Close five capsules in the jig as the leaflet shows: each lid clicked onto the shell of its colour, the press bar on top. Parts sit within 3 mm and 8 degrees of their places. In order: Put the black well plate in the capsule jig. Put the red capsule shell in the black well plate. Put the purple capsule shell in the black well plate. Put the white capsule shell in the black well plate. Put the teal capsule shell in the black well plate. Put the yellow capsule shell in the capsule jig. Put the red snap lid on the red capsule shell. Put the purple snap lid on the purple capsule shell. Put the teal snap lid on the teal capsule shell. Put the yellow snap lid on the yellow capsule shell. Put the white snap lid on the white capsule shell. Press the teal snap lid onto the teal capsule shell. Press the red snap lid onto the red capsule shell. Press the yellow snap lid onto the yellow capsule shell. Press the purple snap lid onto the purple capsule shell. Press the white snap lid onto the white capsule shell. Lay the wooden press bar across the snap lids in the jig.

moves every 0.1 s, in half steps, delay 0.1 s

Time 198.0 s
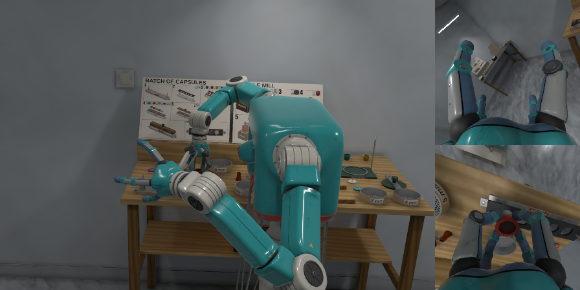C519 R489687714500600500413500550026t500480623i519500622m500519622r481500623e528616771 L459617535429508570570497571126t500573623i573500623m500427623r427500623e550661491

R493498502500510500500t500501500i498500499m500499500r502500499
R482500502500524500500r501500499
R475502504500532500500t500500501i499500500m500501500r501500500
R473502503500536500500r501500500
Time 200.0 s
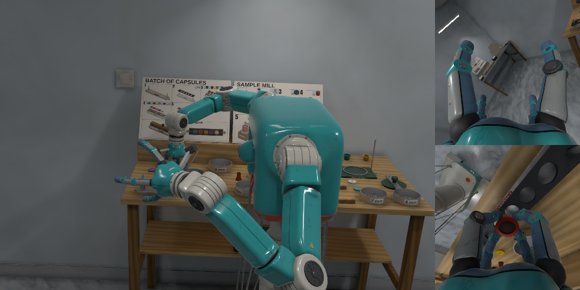C519 R466691717500600500519500598026t500480623i519500623m500520622r480500623e517625765 L459617535429508570570497571126t500573623i573500623m500427623r427500623e551661491

R478502503500536500500
R478502503500538500500i500500499m500501500
R477500505500538500500
R475500504500536500500t500501500i498500499m500498500r503500500e488526487
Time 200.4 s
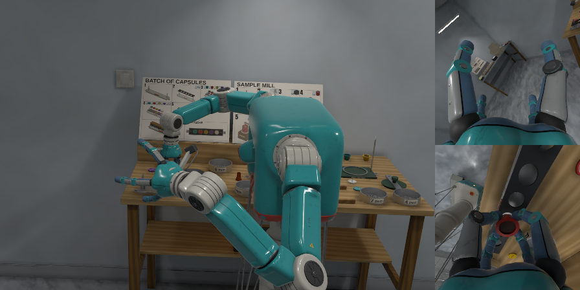C519 R461691718500600500546500589027t500479622i519500623m500520622r480500622e514626764 L459617535429508570570497571126t500573623i573500623m500427623r427500623e551661491

R473500497499528502500t500503499i495500498m500495498r506500498e497576480
R481500500499524502500t500505498i492500497m500492497r508500497e509622467
R488500509500522500500i493500498m500494498r506500498e513614462
R492500510500520500500t500502499i496500499m500497499r504500499e508576467
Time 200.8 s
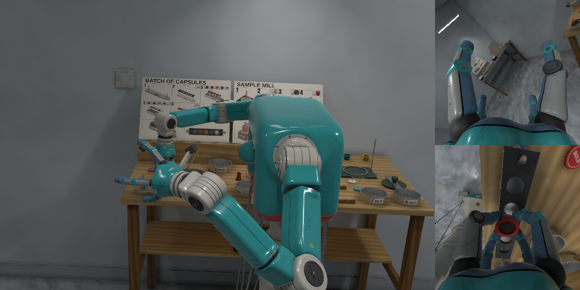C519 R455692717499600500565501576024t500481622i519500622m500518622r481500622e514642759 L459617535429508570570497571126t500573623i573500623m500427623r427500623e550661491

R494500504500512500500t500501500i497500500m500499500r503500500e501536479
Ri498500499r502500499
Rt500500501i499500499m500501500r501500499
Ri499500499
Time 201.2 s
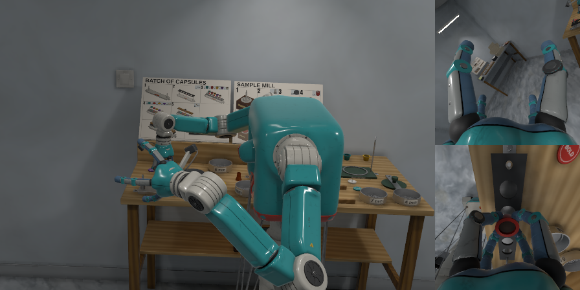C519 R454693719500600500572500569025t500480623i519500623m500519622r481500623e515652755 L459617535429508570570497571126t500573623i573500623m500427623r427500623e551660491

R501500498t500499500m500501500r500499500
R500512500i499500500
R499524502i500500501
R499526502
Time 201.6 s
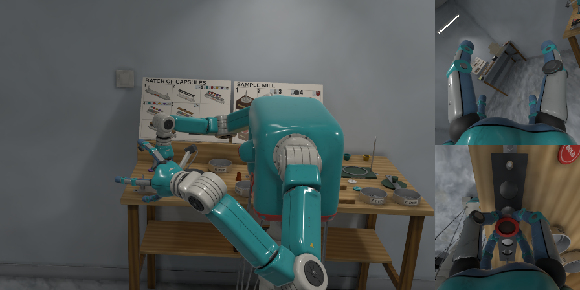C519 R454694719500600500572500569027t500479623i519500622m500520622r480500623e515652754 L459617535429508570570497571126t500573623i573500623m500427623r427500623e551660491

R500518500m500501500r500500501
R502508501t500497501i503500500m500504501r497500501
Rt500493501i508500500m500508501r493500501
Rt500491501i510500500m500510501r490500500
